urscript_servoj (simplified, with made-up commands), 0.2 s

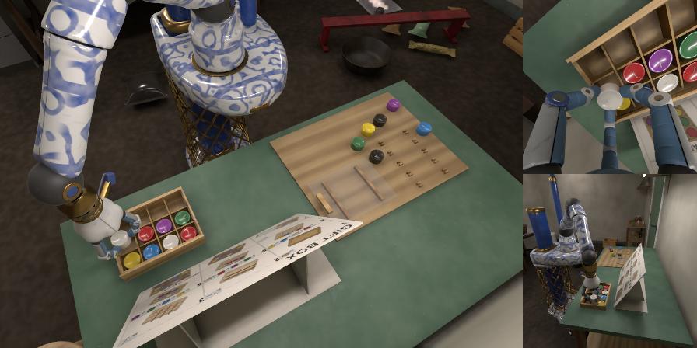R joints 45 51 -9 87 10 43 -88, 392 -414 848, 0 -1 -100, 86 50 0, 33, tips 0 -24 146, 21 12 145, -21 12 146. Torso joints 567. Base. Camera 754 -242 1511, -46 25 -85, 47 88 0
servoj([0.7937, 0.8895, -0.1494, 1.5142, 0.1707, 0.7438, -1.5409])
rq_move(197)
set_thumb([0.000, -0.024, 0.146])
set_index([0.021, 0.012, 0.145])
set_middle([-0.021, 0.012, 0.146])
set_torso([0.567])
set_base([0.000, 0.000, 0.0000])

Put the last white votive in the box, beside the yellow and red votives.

servoj([0.8000, 0.9126, -0.1412, 1.5222, 0.1751, 0.7052, -1.5473])
rq_move(224)
set_thumb([0.000, -0.009, 0.139])
set_index([0.003, 0.002, 0.136])
set_middle([-0.004, 0.002, 0.137])
set_base([0.000, 0.000, 0.0001])
